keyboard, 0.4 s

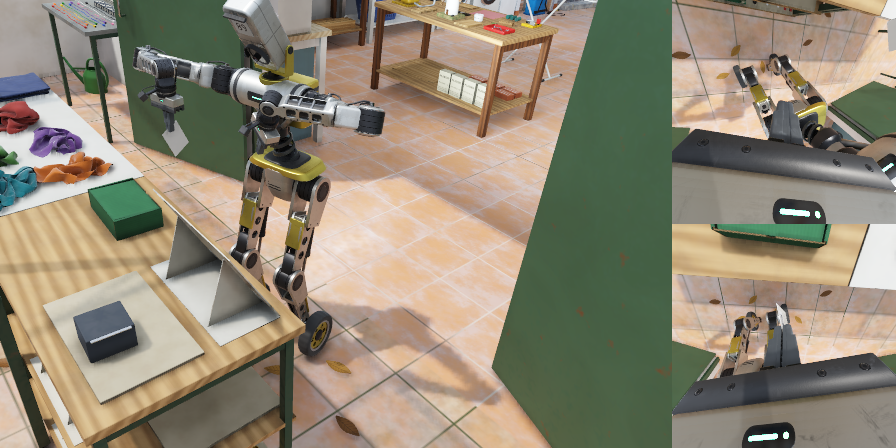R -527 842 1847, 0 100 0, -83 0 55, 0. L -198 823 1673, -21 91 37, -48 -42 77, 0. Base. Camera 1114, 3 55 84, 100 -6 0

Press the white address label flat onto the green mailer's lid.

R> x1 B 9 -2 -13.3
